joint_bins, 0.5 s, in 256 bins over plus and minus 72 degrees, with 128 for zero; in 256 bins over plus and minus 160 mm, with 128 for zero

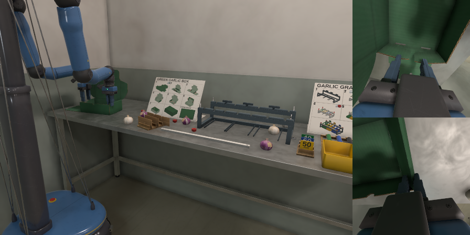R joints -19 6 89 0 -95 10, 446 -88 74, 0 0 -100, 15 -99 0, 16. L joints -7 4 92 0 -95 -75, 463 167 82, 2 0 -100, -99 -14 -2, 49. Torso joints 821. Base. Camera -747 -1230 435, 85 45 -27, 47 -88 1

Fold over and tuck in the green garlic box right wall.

129 127 129 128 128 127 19 128 128 128 128 128 128 135 128 128 128 128
